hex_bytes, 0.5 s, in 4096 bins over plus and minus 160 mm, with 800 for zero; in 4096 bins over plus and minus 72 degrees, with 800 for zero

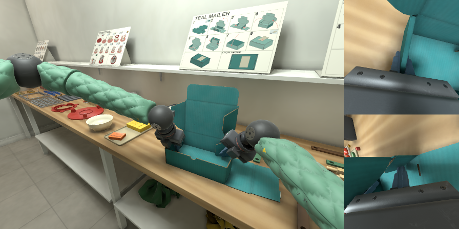R 197 392 516, -28 76 59, 69 58 -42, 0. L 5 398 574, 24 88 41, 87 0 -50, 9. Base. Camera 1229, -1 39 92, 100 3 0

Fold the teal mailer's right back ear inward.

6E8A324CA89E71A82AFFC7FC80A7F3800800800FE97FF7FF801
